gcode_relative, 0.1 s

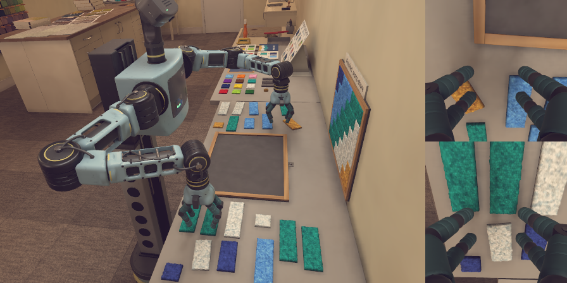R 273 -395 64, -1 1 -100, 100 3 -1, 52, tips 19 -34 131, 19 34 131, -19 34 131, -19 -34 131. L 488 225 67, 0 1 -100, -100 -6 0, 52, tips 19 34 131, 19 -34 131, -19 -34 131, -19 34 131. Base. Camera 460 -984 711, -19 82 -53, 98 18 -7

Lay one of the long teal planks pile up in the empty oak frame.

T1 G91 G1 X-1.1 Y1.8 Z1.1 A-0.2 B-0.1 C0.0 S51.8
T2 G91 G1 X-1.1 Y1.8 Z0.1 A-0.1 B-0.1 C0.0 S52.2
M100 (base) -13.6 17.4 0.0
